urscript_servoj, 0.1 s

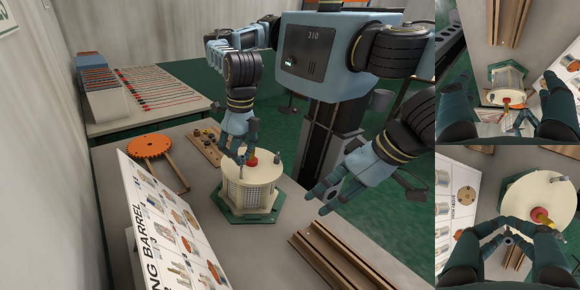R joints 84 -12 -87 68 -97 92 59, 414 145 206, 0 -1 -100, -93 -36 0, 0, tips 19 -8 128, 19 5 127, -19 15 130, -19 -13 131. L joints 84 120 -94 137 -73 68 29, 283 336 206, 12 -41 -91, 96 28 0, 112, tips 19 66 131, 19 -66 131, -19 -66 131, -19 66 131. Torso joints 736. Base. Camera 648 552 538, -34 -77 -54, -91 41 -1
servoj([1.4694, -0.2154, -1.5130, 1.1845, -1.6974, 1.6116, 1.0254]) # right
rq_move(255) # right
set_thumb([0.019, -0.008, 0.128]) # right
set_index([0.019, 0.005, 0.127]) # right
set_middle([-0.019, 0.015, 0.130]) # right
set_ring([-0.019, -0.013, 0.131]) # right
servoj([1.4639, 2.0865, -1.6379, 2.3988, -1.2730, 1.1900, 0.5015]) # left
rq_move(0) # left
set_thumb([0.019, 0.066, 0.131]) # left
set_index([0.019, -0.066, 0.131]) # left
set_middle([-0.019, -0.066, 0.131]) # left
set_ring([-0.019, 0.066, 0.131]) # left
set_torso([0.736])
set_base([0.000, 0.000, 0.0000])

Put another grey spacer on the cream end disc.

servoj([1.4638, -0.2123, -1.5197, 1.1893, -1.7060, 1.5984, 1.0293]) # right
rq_move(241) # right
set_thumb([0.019, -0.013, 0.130]) # right
set_index([0.019, 0.012, 0.130]) # right
set_middle([-0.019, 0.012, 0.129]) # right
set_ring([-0.019, -0.010, 0.130]) # right
servoj([1.4640, 2.0875, -1.6391, 2.3975, -1.2721, 1.1896, 0.4983]) # left
set_thumb([0.018, 0.066, 0.131]) # left
set_index([0.019, -0.065, 0.130]) # left
set_ring([-0.019, 0.065, 0.131]) # left
set_base([0.000, 0.000, -0.0002])
